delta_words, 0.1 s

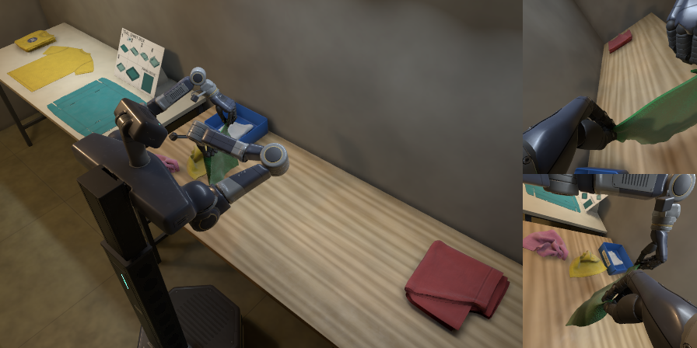R -296 1202 1372, 1 100 1, 2 -1 100, 0, tips 15 46 123, 23 58 128, 4 42 122, -13 47 122, -28 49 110. L -220 1202 1572, 0 100 -1, -93 0 36, 0, tips 14 -41 125, 20 -52 126, 4 -52 125, -12 -47 122, -28 -49 109. Base. Camera 2305, -4 69 72, 100 6 0

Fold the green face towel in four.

R left 1 down 1 near 2 cw 4t505526485i496475490m500497499r500501500l500501500 L away 2 tipaway 0 open 1t505467483i499519491m501510495r500500500l501499500 B500500500
